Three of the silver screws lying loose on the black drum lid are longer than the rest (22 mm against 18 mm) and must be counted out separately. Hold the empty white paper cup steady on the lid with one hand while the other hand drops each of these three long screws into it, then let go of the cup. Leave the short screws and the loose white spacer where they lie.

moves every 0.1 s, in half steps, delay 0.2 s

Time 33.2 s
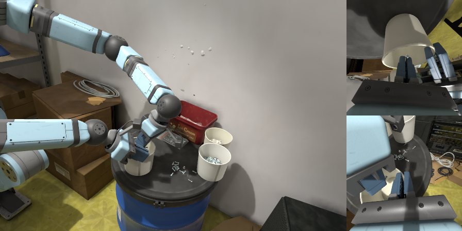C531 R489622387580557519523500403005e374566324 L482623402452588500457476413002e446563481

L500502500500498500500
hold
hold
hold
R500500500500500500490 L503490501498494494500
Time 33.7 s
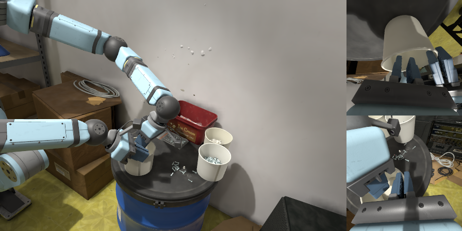C531 R489622387580557519523500403005e374566324 L482624402452588498460476412015e446563482

R500500500500500500521 L507480501497488488500
L515466505499478481500
L521454504498468475500e495468545
L531452506500462470500
R500498500 L541456504502460469500
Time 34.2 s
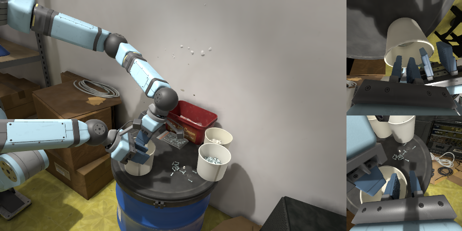C531 R489622387580557519523500403026e374566324 L485617403466593490471479406015e445559489

R500494500 L550468501504458468500
R498484501 L554482499506458469500
R492472497 L558496497509460470500
R482462493 L559506495512460471500
R460456487 L556516494516458471500
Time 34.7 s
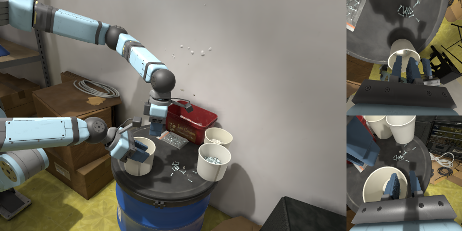C531 R488619387580557519523500403026e374564321 L498610403500599488505488401015e445555492

R441454479 L553524493517458473500
R428452474 L551530492520458474500
R424454474500500500540 L549534492520458476500e514508442
R424456475500500500540 L544536492520458476500e517506432
R430460478500500500540 L541538494524458479500e512516425
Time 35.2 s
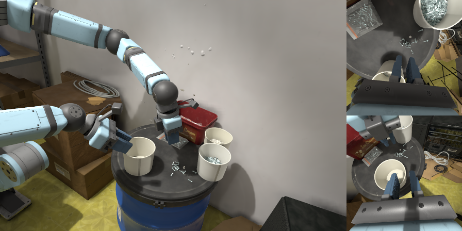C531 R472606381580557519523500403026e371560298 L513617401525596510543498410015e449557480

R447470483500500500540 L539546494525456483500e508524412
R469482489500500500532 L536550493525456483500e504524403
R485492495 L531552491522462486500
L525554492519470490500
L517546495513482495500
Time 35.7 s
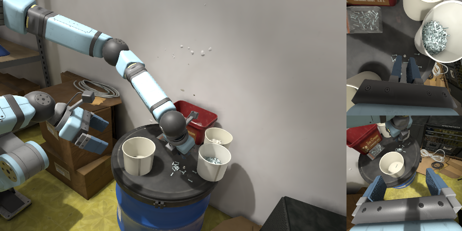C531 R459599377580557519523500403094e367557287 L524629399531586541575505434015e450562456

L510534498507490497500
L504516500
hold
L499500498
hold
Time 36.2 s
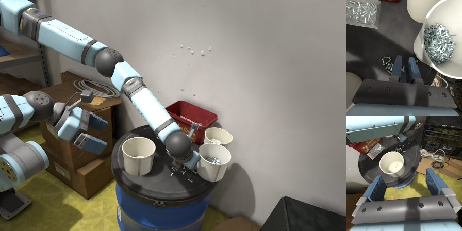C531 R459599377580557519523500403094e367557287 L527636398529582550581507442015e449566444

R500500500 L502502499
L504508500500498500500
L506516500
L504520498500498500500
L502520499
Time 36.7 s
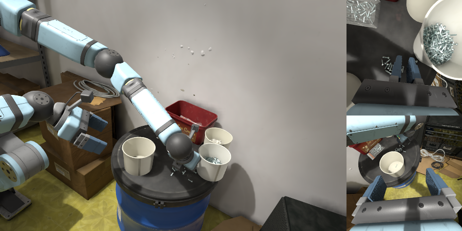C531 R459599377580557519523500403094e367557287 L528638398528582550582507443015e448567442

L500516500
L500510500
L501506502
L500504500
hold
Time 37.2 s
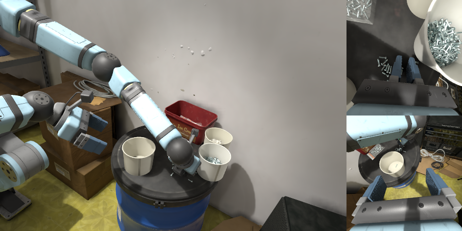C531 R459599377580557519523500403094e367557287 L528642398528582550582507443015e447569439

hold
L500502500500500500485
hold
hold
hold
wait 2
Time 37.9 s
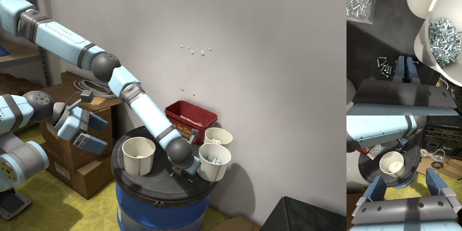C531 R459599377580557519523500403094e367557287 L528642398528582550582507443005e447569439

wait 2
L500498500
L500494500
L500486500
L500484500501502502500
L498488496503512501500
L495492487502524499500
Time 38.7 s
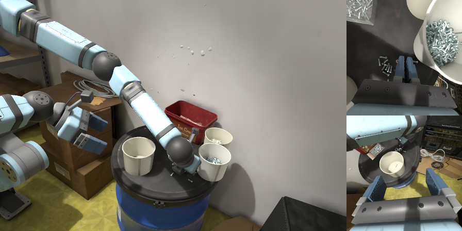C531 R459599377580557519523500403094e367557287 L528639398528582550582507443005e447568441

L494492481501536502500e508488534
L494492476500546504500e508484540
L497492473497552508500e506486541
L501494476494552511500e505490537
L503494477493550514500e502490532
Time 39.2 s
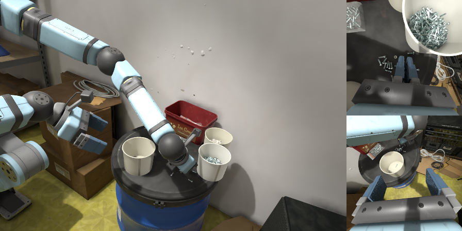C531 R459599377580557519523500403094e367557287 L526637392542583537555509417005e449565450

L503496477492550517500e504492524
L506498478493548520500
L506498478494548522500
L507498480496548521500
L506500482498548520500
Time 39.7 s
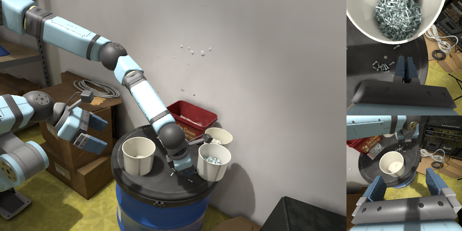C531 R459599377580557519523500403094e367557287 L528636386539592512509509401005e450563455

L503502481500550522500
L501502482503550518500
L501502482504550516500
L498502486504552514500e502496475
L495504487502552510500e501494487
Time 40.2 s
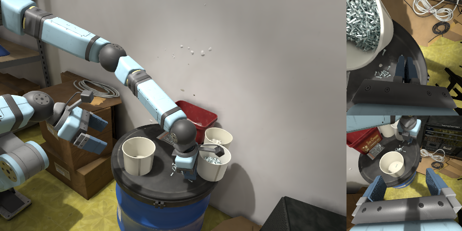C531 R459599377580557519523500403094e367557287 L529636381523597498461507408005e450564450

L493504490502552506500
L490504491500554500500
L484506494494554496500
L480506498489550494500
L476506499485550491500
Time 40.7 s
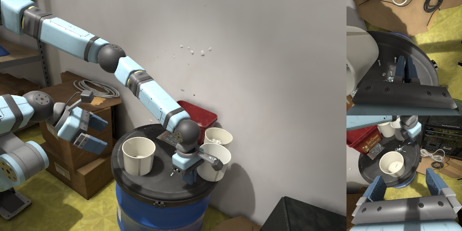C531 R459599377580557519523500403094e367557287 L526638378516598488421506439005e450564451

L474504500477548488500
L473506503471544488500
L472506505467540490500e484520565
L471506508468538492500
L475502508471530493500
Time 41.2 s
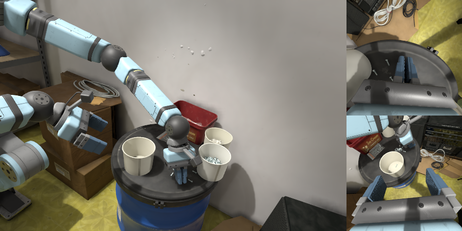C531 R459599377580557519523500403094e367557287 L519639379515590460403506477005e447569468

L483502505477520497500
L493508503488510498500
L498512501
L499510498
L500506500
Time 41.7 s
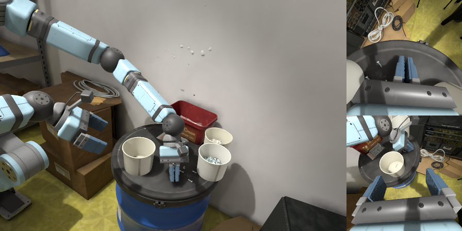C531 R459599377580557519523500403094e367557287 L515641380510582443401507492005e443574475

L500504500
L500504500500500500510
L500502500500500500509
hold
L498502501
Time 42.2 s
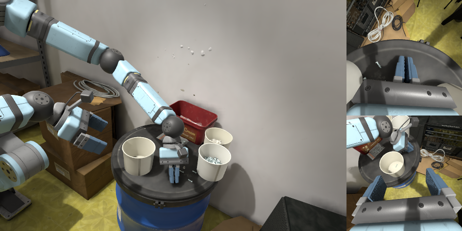C531 R459599377580557519523500403094e367557287 L515642380510582443401507492011e443574474

hold
hold
hold
hold
hold
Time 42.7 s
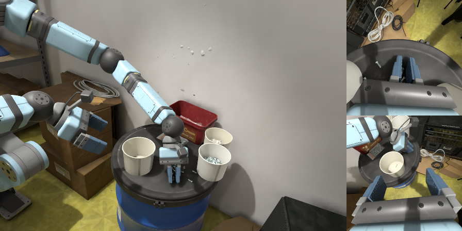C531 R459599377580557519523500403094e367557287 L515642380510582443401507492014e443574475

hold
hold
hold
hold
hold
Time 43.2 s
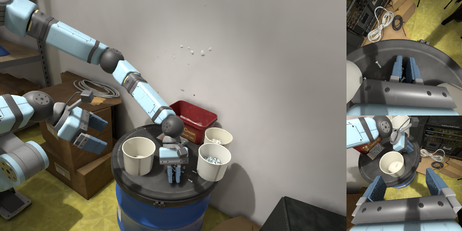C531 R459599377580557519523500403094e367557287 L515642380510582443401507492014e443574475

hold
hold
L500498500
L500492500
L500484500
L502480499500500500540
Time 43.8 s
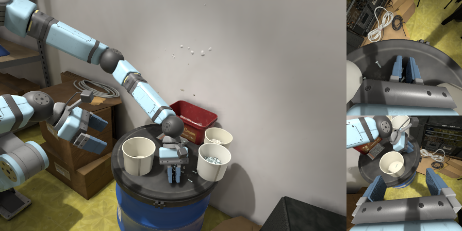C531 R459599377580557519523500403094e367557287 L514641380510582443401507492014e443574475

L504482500504498494540
L505484502507496486540
L509480505512494477540
L511476506516494471540
L514476507519492468540
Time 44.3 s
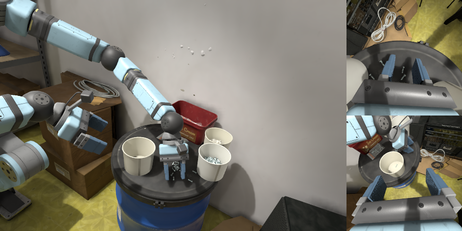C531 R459599377580557519523500403094e367557287 L515637380517583447402515491054e444570478

L515478509518492466500
L515482509516492467500
L515484511517492469500e503488503
L516488513519490468500e504492498
L519488514519490468500
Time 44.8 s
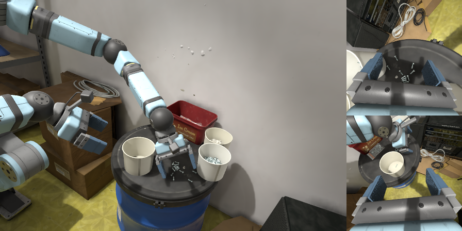C531 R459599377580557519523500403094e367557287 L519631383546581463412545489094e446565480

L522490517517492469500
L525492518517492469500
L528496521519492468500
L532498525518492466500
L540500529518492466500
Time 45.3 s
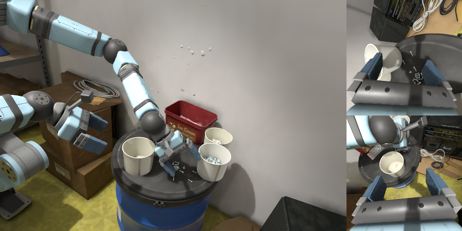C531 R459599377580557519523500403094e367557287 L525628387571568481430571492094e446567479

L545502529517492469500
L542504528513492475500
L534504523510494483500
L518502512507498491500
L506500504
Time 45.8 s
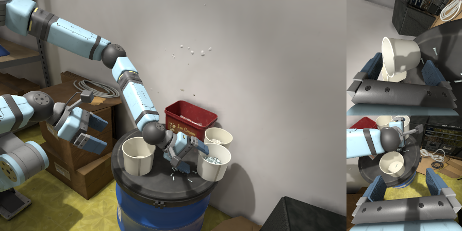C531 R459599377580557519523500403094e367557287 L536628395588547496453588500094e445570474

hold
hold
L509506501499500503500
L515510500500500504500
L513512499500500504500
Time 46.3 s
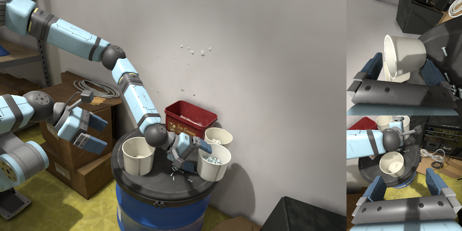C531 R459599377580557519523500403094e367557287 L539629396589545497455589501094e445571474

L506510500
L503508501
L500506500
hold
hold
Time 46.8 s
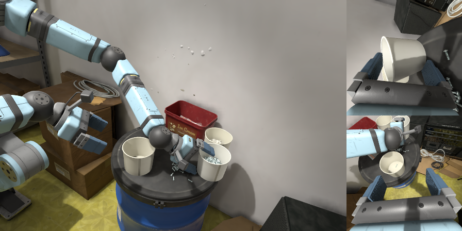C531 R459599377580557519523500403094e367557287 L541631396588547497453588501094e445571472

hold
hold
hold
L499504498500504500500
L498504496500510500500
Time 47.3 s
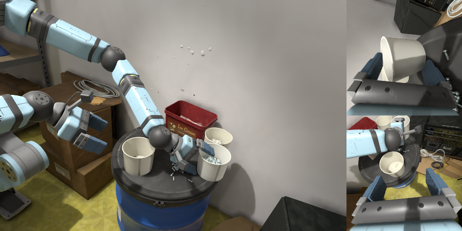C531 R459599377580557519523500403094e367557287 L540631395588547497453588501094e445571472

L498504496500514500500
L498504494500518500500e502488514
L497504493500522500500
L497504493500522500500
L495504493502522499500
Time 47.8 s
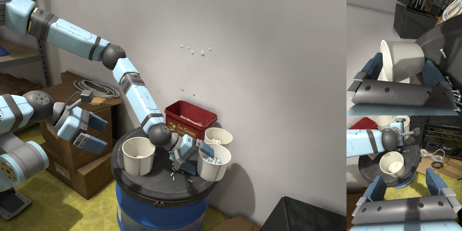C531 R459599377580557519523500403094e367557287 L540631394587547484454588508093e445569475

L494504492503524501500
L494504492501524502500
L495504493500524500500
L492504492500524500500
L492504492500522500500
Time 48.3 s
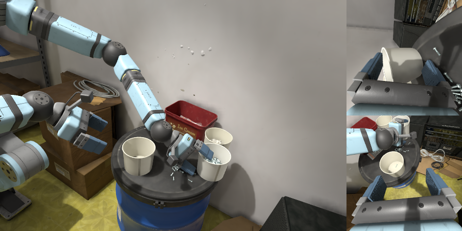C531 R459599377580557519523500403094e367557287 L539631392582547466457588518093e445568479

L492504492500522500500
L491504493500522500500
L491504493501522502500
L491504493501520502500
L491504493500516500500
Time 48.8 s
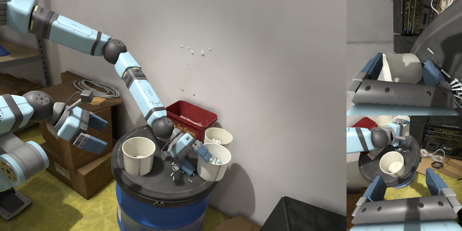C531 R459599377580557519523500403094e367557287 L536631390573547450461588526094e445565482

L489504494500512500500
L490504496
L492504497
L494504496
L495504498
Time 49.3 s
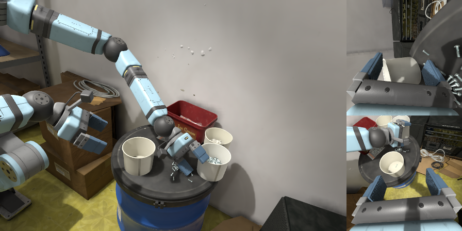C531 R459599377580557519523500403094e367557287 L534631388568547444464588530094e445564483

L495504498
L496504500
L496504500
hold
L500502500
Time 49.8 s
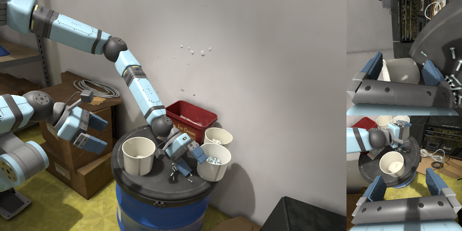C531 R459599377580557519523500403094e367557287 L532631388568547444464588530094e445565483

L500500500
L500496500
L500492500
L498488501
L495484504
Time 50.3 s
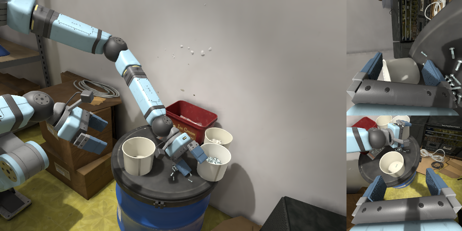C531 R459599377580557519523500403094e367557287 L532630388568547444463588530094e445564484

L489486509
L484492513
L489496509
hold
hold
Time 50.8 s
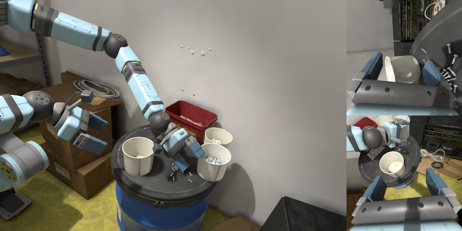C531 R459599377580557519523500403094e367557287 L529627390568547444464588530094e444562488

hold
L499490503
L494478502
L485458506504500505500
L473442509508500509500
L460430513513500516500e513400525
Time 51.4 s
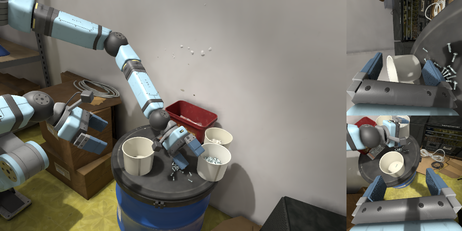C531 R459599377580557519523500403094e367557287 L528624390568548444463588530094e445556490

L445432514518500523500
L438430518522500526500
L436428518522502527500
L438432518522502527500
L442440516521500524500
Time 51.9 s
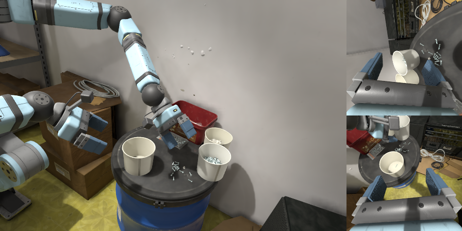C531 R459599377580557519523500403094e367557287 L515605395558567453448574542094e447528497

L455454512515500520500
L473470507510500513500
L487486501
hold
L500500500
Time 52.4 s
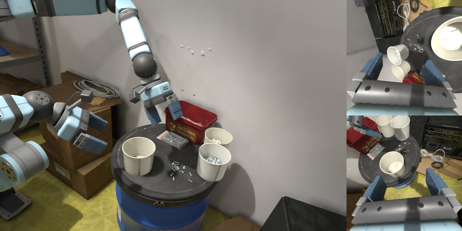C531 R459599377580557519523500403094e367557287 L503592398545582463437558552094e445518500

hold
hold
hold
hold
hold
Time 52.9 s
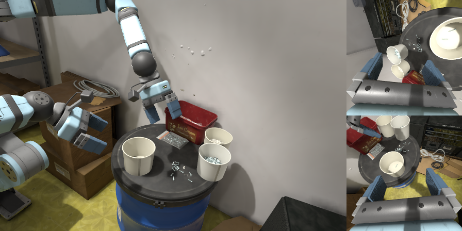C531 R459599377580557519523500403094e367557287 L503592398545582463437558552094e445518500

hold
hold
hold
hold
hold
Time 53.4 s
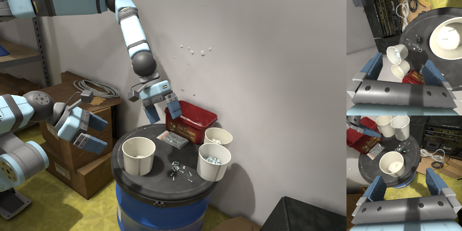C531 R459599377580557519523500403094e367557287 L503592398545582463437558552094e445518500

done
